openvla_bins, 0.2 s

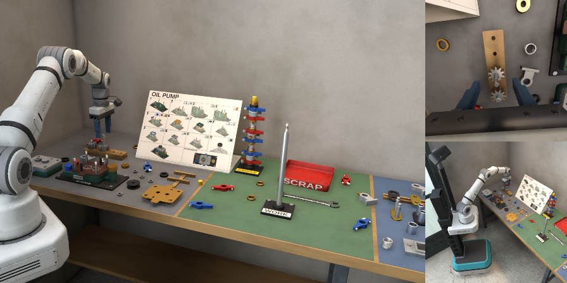R -464 -39 1636, -4 93 36, -34 32 -88, 60. Base. Camera 1459, 3 -94 -35

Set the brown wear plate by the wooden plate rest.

128 118 117 128 128 128 222 128 128 128
